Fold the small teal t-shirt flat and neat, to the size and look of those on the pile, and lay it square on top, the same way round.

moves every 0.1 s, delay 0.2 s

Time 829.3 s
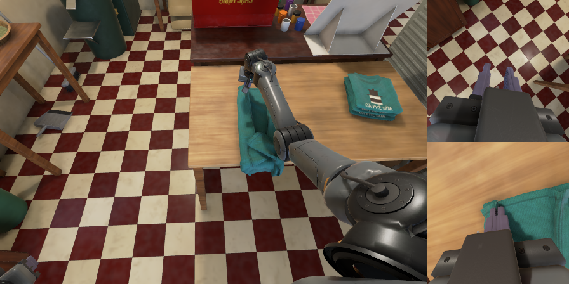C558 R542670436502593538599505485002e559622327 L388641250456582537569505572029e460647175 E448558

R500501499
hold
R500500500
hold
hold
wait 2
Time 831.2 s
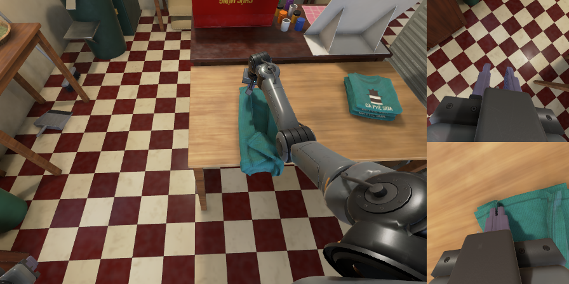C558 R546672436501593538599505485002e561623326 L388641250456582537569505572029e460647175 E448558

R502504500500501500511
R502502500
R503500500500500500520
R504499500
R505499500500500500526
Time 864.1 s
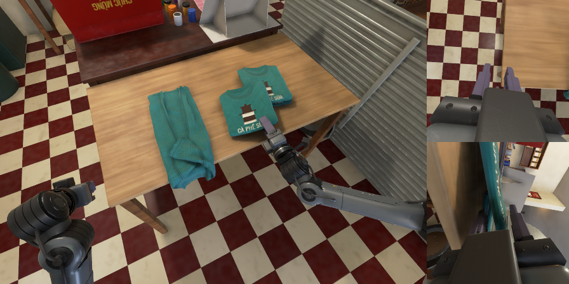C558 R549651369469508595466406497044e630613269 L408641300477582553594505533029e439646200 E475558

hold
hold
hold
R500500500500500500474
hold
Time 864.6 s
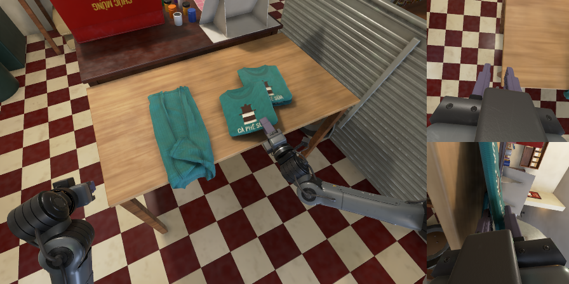C558 R549651369469508595466406497026e630613269 L408641300477582553594505533029e439646200 E475558

hold
hold
hold
hold
R501501499497501501500
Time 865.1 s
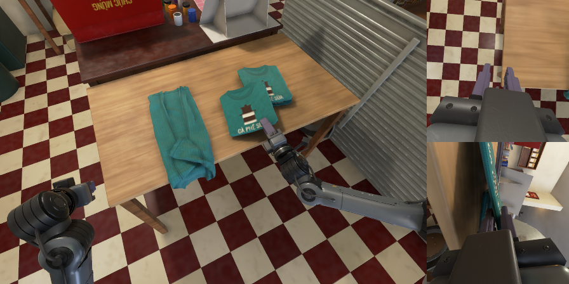C558 R548650369468506594466406494015e629614269 L408641300477582553594505533029e439646200 E475558

R500500499497500503500
R500500498497500504500
R499499497498500506500
R499498496498499507500
R499496497498499508500
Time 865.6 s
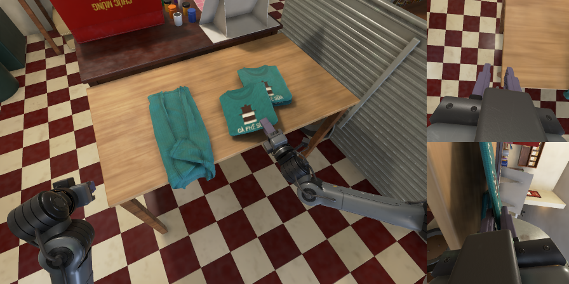C558 R548650368467506594473404496014e630614269 L408641300477582553594505533029e439646200 E475558

R499496498499499508500
R499496498499499508500
R499496498499499508500
R499496498499499508500
R499496498500499508500
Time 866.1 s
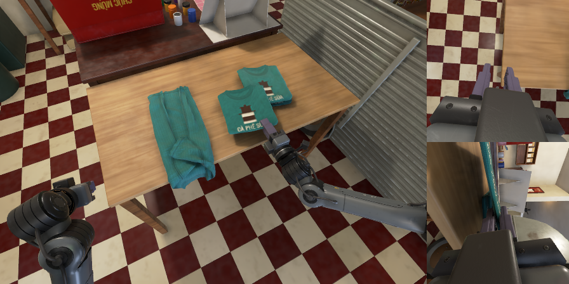C558 R548648367465503594488401499012e631613268 L408641300477582553594505533029e439646200 E475558

R499496498500499507500
R499497498500499506500
R499498499500499504500
R500499500500500502500
hold
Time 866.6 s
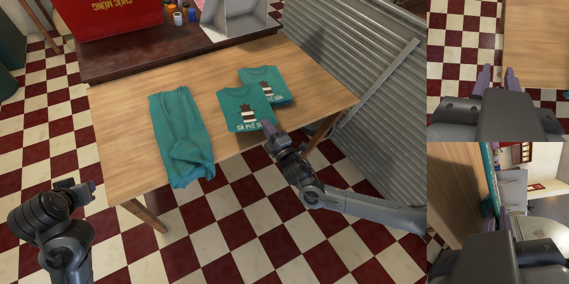C558 R547646366463500593500400500010e631614267 L408641300477582553594505533029e439646200 E475558

hold
R499500497
R498500493
R497500489
R495501486
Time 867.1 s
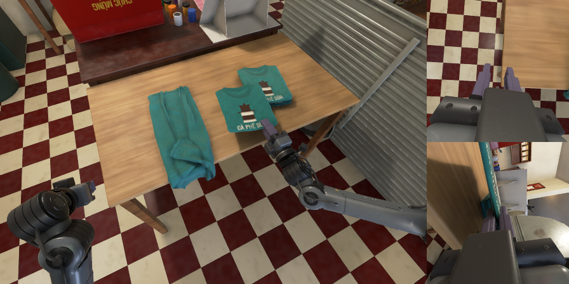C558 R547646364463500593500400500011e631614266 L408641300477582553594505533029e439646200 E475558

R494502483500499500500e501500498
R493502480
R494502481
R494505482
R495506484500499500500
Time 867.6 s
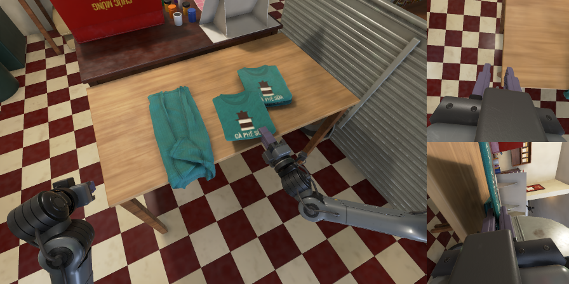C558 R544647355462500593500400500011e631615264 L408641300477582553594505533029e439646200 E475558

R496504486
R498505489
R499506492
R500508494
R500512494499499500500
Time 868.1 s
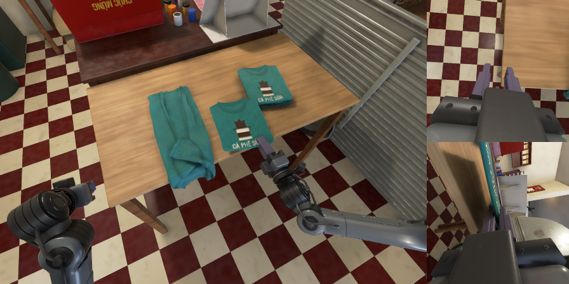C558 R542650348462499592500400499012e631617261 L408641300477582553594505533029e439646200 E475558

R500515495
R501517496
R501517496
R501517496
R501516497
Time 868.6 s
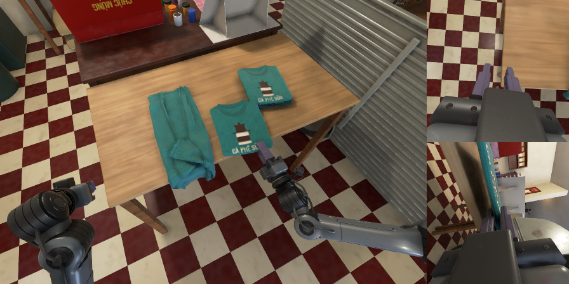C558 R542655346460495592501400495015e629621259 L408641300477582553594505533029e439647200 E475558

R501515498
R501513498
R501511498
R502509498
R502507498494501499510
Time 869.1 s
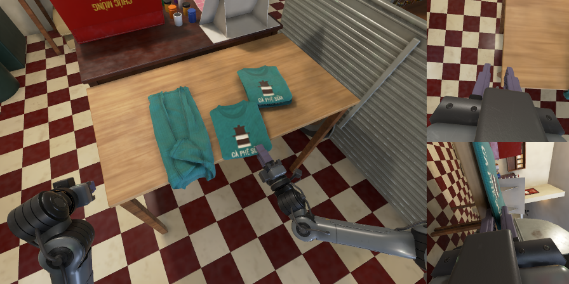C558 R542659346460495591501400494016e627623258 L408641300477582553594505533029e439647200 E475558

R501507498494502499506
hold
R501506498
R501501500497500500512
R500499501498500500500
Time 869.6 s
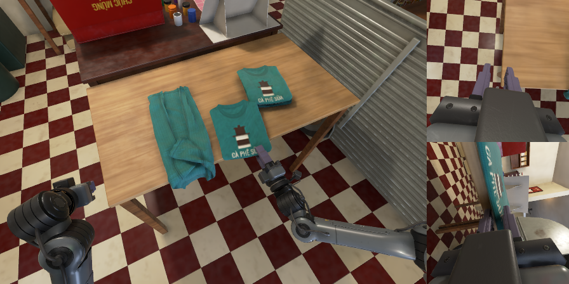C558 R542661345461498592500400498022e627623258 L408641300477582553594505533029e439646200 E475558

hold
hold
hold
hold
R501500500500500500510
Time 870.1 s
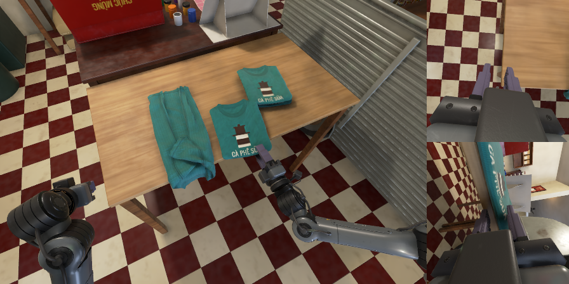C558 R542661345461500592500400500034e628622258 L408641300477582553594505533029e439646200 E475558

hold
hold
hold
hold
R501500497
R503500494500500500503
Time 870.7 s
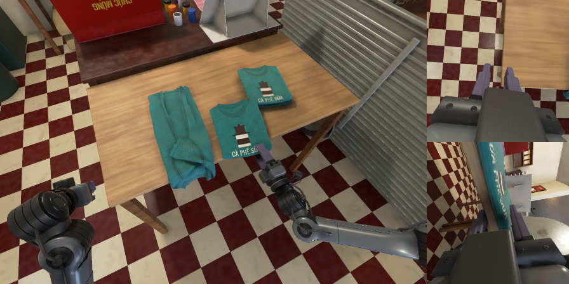C558 R542661345461500592500400500044e628622258 L408641300477582553594505533029e439646200 E475558

R505500490
R506499487
R506500486
R506500487
R506500486
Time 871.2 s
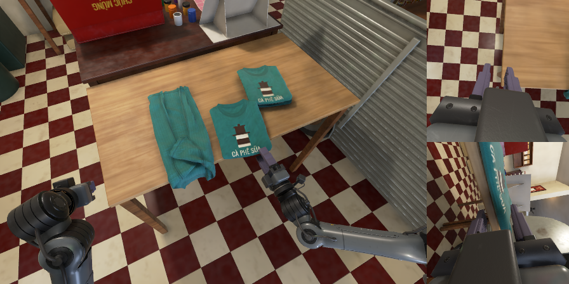C558 R545661339461500592500400500047e631621256 L408641300477582553594505533029e439646200 E475558

R506499487
R505499489
R504500493
R502500497
R500500499
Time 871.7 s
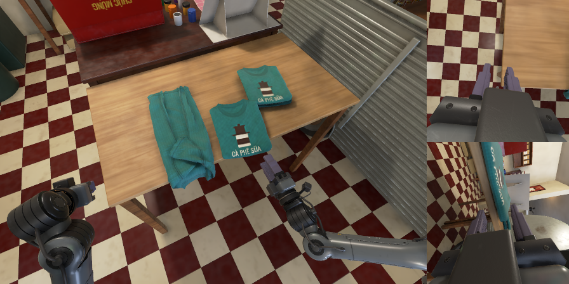C558 R548661333461500592500400500047e633619253 L408641300477582553594505533029e439646200 E475558

R500500500
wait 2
R502498501499500501500
R504496502498500501500
R506494503497501502500
R508493503496502503500
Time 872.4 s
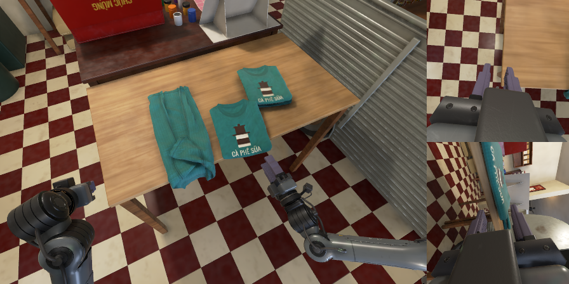C558 R549660333461501592501400501047e634617254 L408641300477582553594505533029e439646200 E475558

R509491504494502503500
R510489505493501504500
R513488506493501504500
R514487506492502505500
R515487506490503506500
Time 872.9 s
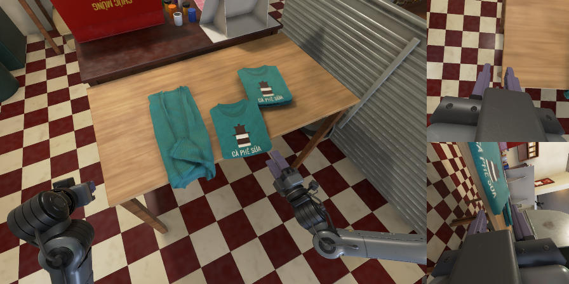C558 R554655335463508593507401511047e640608257 L408641300477582553594505533029e439646200 E475558

R516487507489503506503
R516487508489503506500
R516488507489503507500
R515491506488503507500
R514493507488504507500
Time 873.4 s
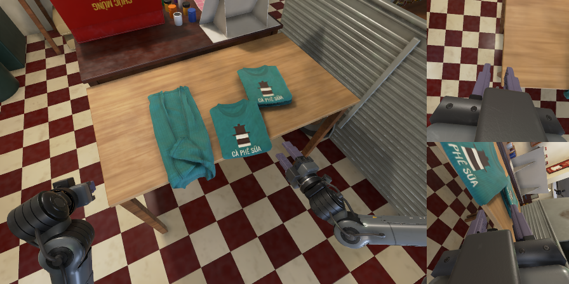C558 R562648339466522592519407530047e645586265 L408641300477582553594505533029e439646200 E475558

R513495509487507508500
R511497511486508508504
R508498515486509508500
R506498518486510508500
R504498520485510508500
